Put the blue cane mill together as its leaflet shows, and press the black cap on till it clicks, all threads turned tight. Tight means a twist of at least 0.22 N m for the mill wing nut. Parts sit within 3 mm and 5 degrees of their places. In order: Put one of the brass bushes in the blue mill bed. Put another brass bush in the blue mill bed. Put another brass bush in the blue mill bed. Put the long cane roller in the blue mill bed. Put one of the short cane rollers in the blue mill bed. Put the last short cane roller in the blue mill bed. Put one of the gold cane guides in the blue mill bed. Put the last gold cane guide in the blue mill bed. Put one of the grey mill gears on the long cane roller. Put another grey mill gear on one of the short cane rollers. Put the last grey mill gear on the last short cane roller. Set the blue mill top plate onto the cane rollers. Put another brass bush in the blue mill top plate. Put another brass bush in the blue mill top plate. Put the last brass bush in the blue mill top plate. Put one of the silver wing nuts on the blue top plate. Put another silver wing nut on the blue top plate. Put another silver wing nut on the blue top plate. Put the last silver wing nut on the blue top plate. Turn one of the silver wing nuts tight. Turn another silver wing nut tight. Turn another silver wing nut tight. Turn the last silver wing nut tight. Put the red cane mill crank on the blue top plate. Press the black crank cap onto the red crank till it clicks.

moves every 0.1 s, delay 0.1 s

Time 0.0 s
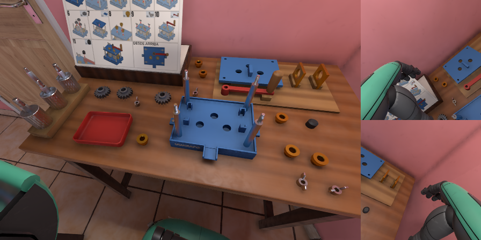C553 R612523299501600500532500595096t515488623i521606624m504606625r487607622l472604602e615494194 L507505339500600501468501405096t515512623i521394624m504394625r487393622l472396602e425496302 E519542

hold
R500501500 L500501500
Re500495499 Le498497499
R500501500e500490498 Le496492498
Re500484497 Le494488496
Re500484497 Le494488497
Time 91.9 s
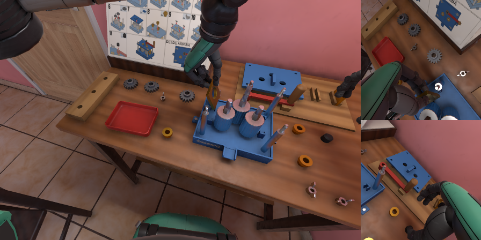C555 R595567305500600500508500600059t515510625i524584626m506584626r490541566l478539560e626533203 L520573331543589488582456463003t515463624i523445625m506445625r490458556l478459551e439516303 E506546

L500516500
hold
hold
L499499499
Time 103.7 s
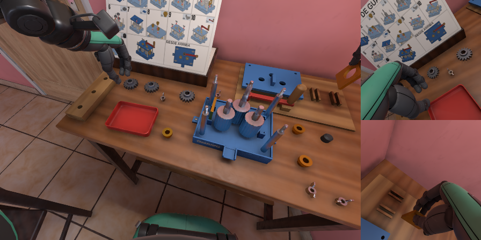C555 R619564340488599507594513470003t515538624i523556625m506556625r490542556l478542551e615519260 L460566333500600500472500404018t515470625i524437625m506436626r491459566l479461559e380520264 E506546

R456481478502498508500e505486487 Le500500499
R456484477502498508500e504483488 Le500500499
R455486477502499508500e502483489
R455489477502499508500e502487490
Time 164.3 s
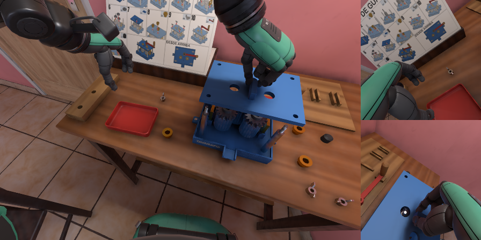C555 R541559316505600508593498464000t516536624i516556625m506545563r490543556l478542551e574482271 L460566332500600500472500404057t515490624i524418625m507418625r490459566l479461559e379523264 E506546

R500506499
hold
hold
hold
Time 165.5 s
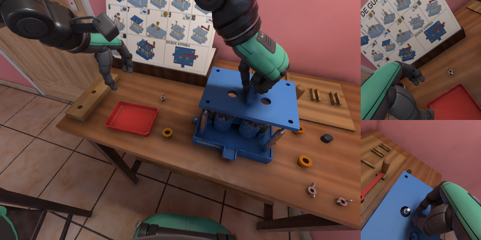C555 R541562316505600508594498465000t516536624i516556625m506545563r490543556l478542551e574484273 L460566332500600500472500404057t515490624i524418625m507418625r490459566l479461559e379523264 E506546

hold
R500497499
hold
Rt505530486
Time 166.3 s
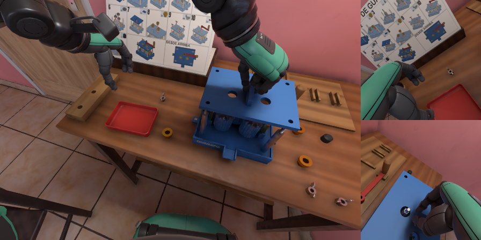C555 R541563316506599508594497466000t516536624i516557625m506545563r490543556l478542551e574483273 L460566332500600500472500404057t515490624i524418625m507418625r490459566l479461559e379523264 E506546

R500497499500501500500
hold
hold
hold
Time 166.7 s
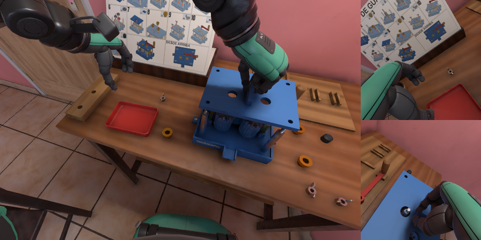C555 R541563316506599508594497465000t516536624i516557625m506545563r490543556l478542551e574484273 L460566332500600500472500404057t515490624i524418625m507418625r490459566l479461559e379523264 E506546

R499500499
R499503499
R500505499
R500504499
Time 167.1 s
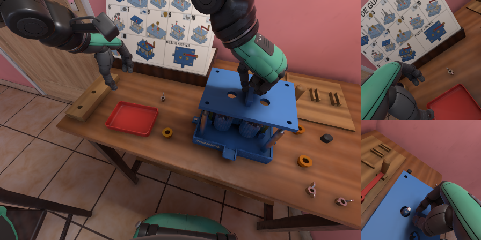C555 R541564316506599508594497465000t516536624i516557625m506545563r490543556l478542551e573484273 L460566332500600500472500404057t515490624i524418625m507418625r490459566l479461559e379523264 E506546

hold
hold
hold
R500501499e497498499
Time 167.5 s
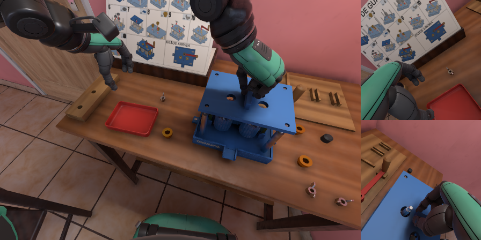C555 R541566316506599508594497465000t516536624i516557625m506545563r490543556l478542551e573485274 L460566332500600500472500404057t515490624i524418625m507418625r490459566l479461559e379523264 E506546

R500505499e494498500
R500507499e494498500
R500505499e495498500
R499504499e495498500
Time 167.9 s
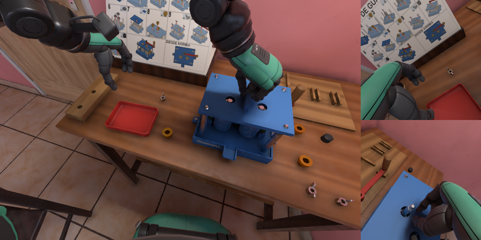C555 R541568316506599508594497465000t516536624i516557626m506545563r490543556l478542551e572484274 L460566332500600500472500404057t515490624i524418625m507418625r490459566l479461559e379523264 E506546

R499503499e496499500
Re498499500
hold
hold
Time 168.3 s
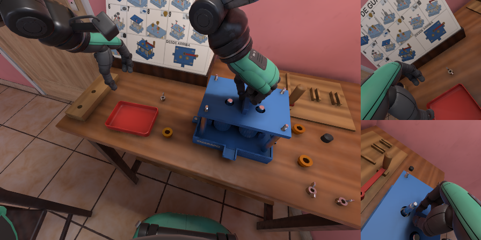C555 R541570316506599508594497465000t516536624i516557626m506545563r490543556l478542551e570484274 L460566332500600500472500404057t515490624i524418625m507418625r490459566l479461559e379523264 E506546

hold
R500500499t504523490i504478490
Rt501508498i501492498
Rt500499500i500501500
Rt500499500i500501500
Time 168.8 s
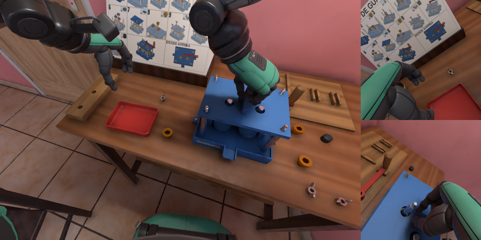C555 R541571316506599509594497465000t515536624i516557626m506545563r490543556l478542551e570484275 L460566332500600500472500404057t515490624i524418625m507418625r490459566l479461559e379523264 E506546

Rt500498500i500501500
Rt500498500i500502500
R500500500t500495499i500506499m500500502r500499501l500499501
Rt500495500i499507499r500499502l500500503
Ri499505500m500499507r500498506l500499504
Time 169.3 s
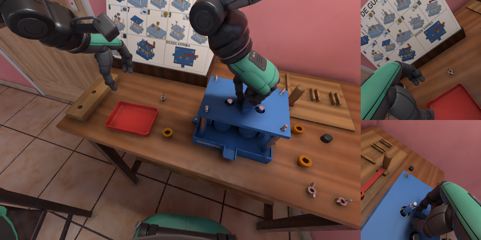C555 R541571316506599508594497465006t515532624i516561626m506545563r490543556l478542551e570484275 L460566332500600500472500404057t515490624i524418625m507418625r490459566l479461559e379523264 E506546

Rm500499504r500499504l501497504
R500498500m500499506r500499506l501498504 L501501499t500497500i500503500m500503500
R500489499m500500505r500499505l501499504 L506508496500495500500t500495500i500505500m500505500
R501479499500498500500m500500505r500499503l501500502 L512516491500490500500t500495500i500505500m500505500
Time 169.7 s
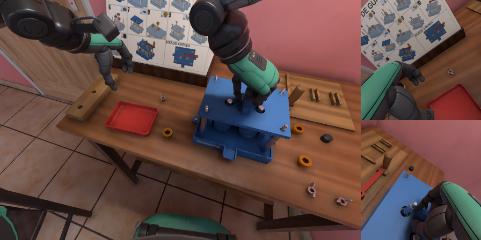C555 R541571316506599508594497465012t515528624i515566626m507543569r490541562l478539556e570484275 L460567332500600500472500404056t515489624i524418625m507418625r490459566l479461559e379523264 E506546

R506475499499493501500r500500502l500500502 L518519486500486500500t500495500i500504500m500504500
R512477498499488501500l500500501e514487483 L522516483501483500500t500498500i500501500m500501500
R516483497499484500500 L526514481501482500500t500493499i499504499m500504499r500500499l500499499e522493531
R518489497500481500500 L528513481501482501500t500499500i500501500m500501500r500501500l500499500
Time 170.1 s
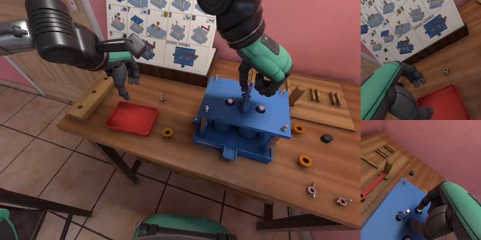C555 R542563316504600508596498471012t515528624i515566626m507543574r490540565l479539559e575480270 L465573328501600500487500401045t515484624i524423626m506423625r490459566l479461559e383523271 E506546

R519494496499479500500 L528513480501482501500t500494500i500504500m500503500r500500499
R521496496499479500500e532503483 L528514480500481500500t500502500i500499500m500499500r500500501l500500501
R521498496499480500500e537510485 L527516480500481500500t500502500m500499500
R522499496499480500500e541516485 L526519481500482501500i500498500
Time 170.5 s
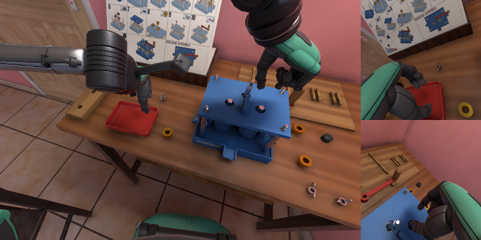C555 R549559315502600507600498498012t515528624i515566626m507543574r490540566l478539560e585478262 L476578320500600502513502401038t515479624i524426625m506426625r490460565l478460559e396521286 E506546

R523500496499480500500e541519483 L523523483501483501500
R523501496499480500500e541524481 L519527486501484500500
R523502496500480500500e540527478 L513528491500489500500
R523502496500480500500e539531475 L507524495500495500500
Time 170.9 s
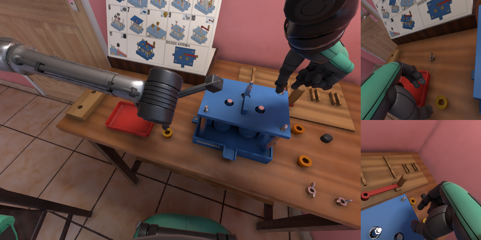C555 R559559313499600506595499530012t515528624i515566626m507543574r490540566l478539560e601486255 L486588313499600503540503408043t515482624i524424625m506425625r490460566l478461560e414525298 E506546

R523502496499480500500e537533472 L502515498
R523504496499479499500e534538471
R523504496500479499500e530539468 L499500500500500500500
R523504495500480499500e526541466
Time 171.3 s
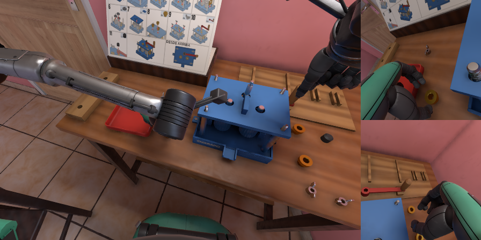C555 R569560311498600504583499556012t515528624i515566626m507543574r490540566l478539560e617500244 L488595311499600503544503410043t515482624i524424625m506425625r490460566l478461560e418529300 E506546

R523504495499480499500e522542464
R523505496499480499500e517539462
R523505496500480499500
R522504496500479499500
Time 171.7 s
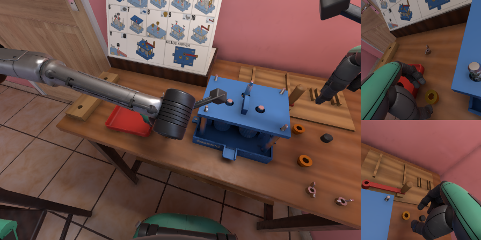C555 R579562309498600502563499577012t515528624i515566626m507543574r490540566l478539560e626516230 L488595311499600503544503410043t515482624i524424625m506425625r490460566l478461560e418529300 E506546

R521505496499479499500
R521505496499480499500
R520505496500480499500
R518505497500480499500
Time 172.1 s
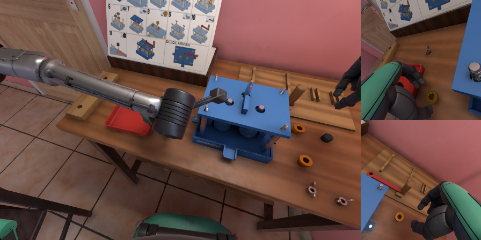C555 R586563308499600501542500591012t515528624i515566626m507543574r490540566l478539560e628530215 L488595311499600503544503410043t515482624i524424625m506425625r490460566l478461560e418528300 E506546

R517505497500480499500
R516504497500482499500
R511503498500488500500
hold
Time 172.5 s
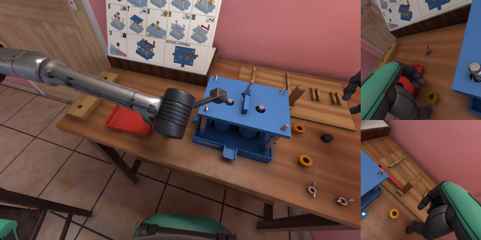C555 R594566306500600500515500599012t515528624i515566626m507543574r490540566l478539560e626539206 L488595311499600503544503410043t515482624i524424625m506425625r490460566l478461560e418528300 E506546

hold
hold
hold
L501508500
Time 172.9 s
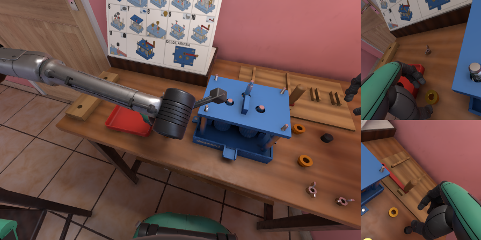C555 R596566306500600500507500600012t515528624i515566626m507543574r490540566l478539560e626539205 L488595311499600503544503410043t515482624i524424625m506425625r490460566l478461560e418528300 E506546

L502516501
L502518500
L501514500t500497500i500502500m500502500
L500509500t500495500i500504500m500504500
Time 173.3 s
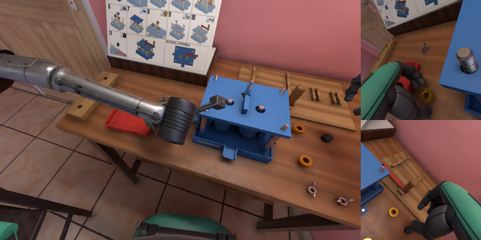C555 R596566306500600500507500600012t515528624i515566626m507543574r490540566l478539560e626539205 L489599312499600503544503410043t515482624i524424625m506425625r490460566l478461560e419531300 E506546

L500505500t500495500i500504500m500504500
L500502500t500496500i500504500m500504500
Lt500496500i500504500m500504500
Lt500496500i500504500m500504500
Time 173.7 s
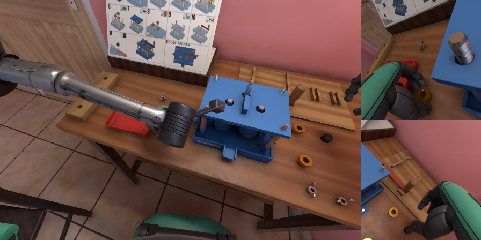C555 R596566306500600500507500600012t515528624i515566626m507543574r490540566l478539560e626539206 L489602312499600503544503410032t515476624i524430625m506430625r490460566l478461560e420533300 E506546

Lt500496500i500504500m500504500
Lt500499500i500504500m500499500
Lt500501500i500502500m500499500
Lt500494498m500503499r500500499l501500499
Lt501487497i499504499m500506498r500500497l501500497
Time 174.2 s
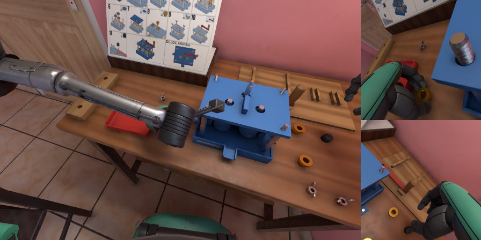C555 R596566306500600500507500600012t515528624i515566626m507543574r490540566l478539560e626539206 L489602312499600503544503410028t515475625i524433626m506431625r490460566l478461560e420533300 E506546

L500498500t501491498i499503499m500504499e501496500
L500491500t501492499i499504499m500505499r500500497l501500497e500492500
L500481500t501490498i499505499r500500497l501500498
L500470500i499506498m499506498r500500497l500500498
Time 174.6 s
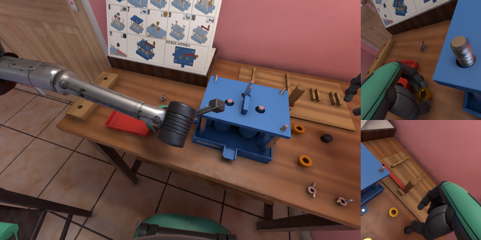C555 R596567306500600500507500600012t515528624i515566626m507543574r490540566l478539560e626539205 L489601312499600503544503410025t515473624i524433625m507432625r490460563l479461557e420531300 E506546

L500461500t501488497m499507498r500500497l500500498e497474498
L500453500t501486496i499507498r500500497l500500498e499456496
L502449500500501500500t501484496m500508498l500499498e500452493
L511450501500505500500t501483495i499508498m500508497r500499498l500499498e503464494
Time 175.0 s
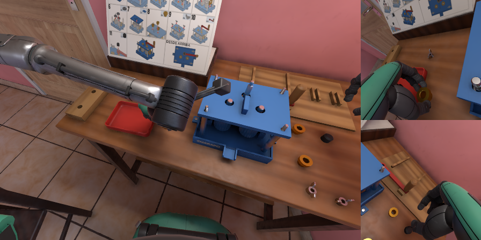C555 R596566306500600500508500600012t515528624i515566626m507543574r490540566l478539560e626539205 L489589312499600503544503410025t515473624i523434625m506433625r490460560l479460554e418521299 E506546

L520454501499510500500i499509498l500499498e507474497
L530461503499515500500m500509497r500499498e514481499
L538467504500517500500r499499499l500499499
L542475504500518500500
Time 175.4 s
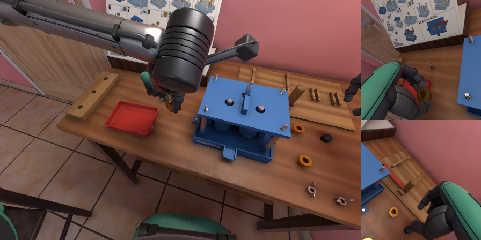C555 R596567306500600500508500600012t515528624i515566626m507543574r490540566l478539560e626539206 L496568312499600503532503405024t515472624i524434625m506433625r491459557l478459552e421508298 E506546

L544480504500519500500
L544485504500519499500r500498499
L543490504500518499500e524495503
L540498503501518499500
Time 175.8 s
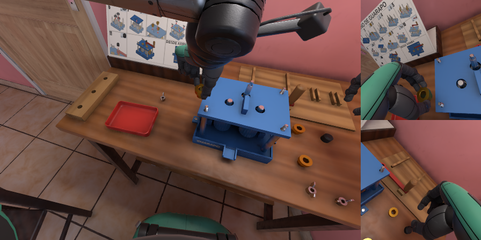C555 R596566306500600500508500600012t515528624i515566626m507543574r490540566l478539560e626539206 L511560314499600503510503401024t515472624i524434625m506433625r490458557l478458551e431505299 E506546

L536504503501518499500e517509506
L526513502500514499500e511518507
L515517502500508499500e506514505
L506514501
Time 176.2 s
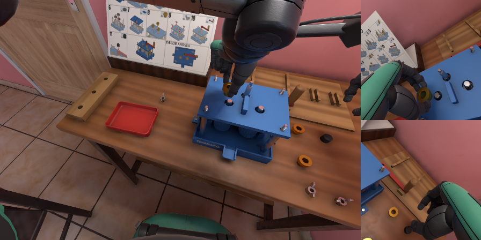C555 R596567306500600500508500600012t515528624i515566626m507543574r490540566l478539560e626539206 L528560315500600503483503401024t515472624i524434625m506433625r490457556l478458551e439508301 E506546

hold
hold
hold
L500504501501500500500
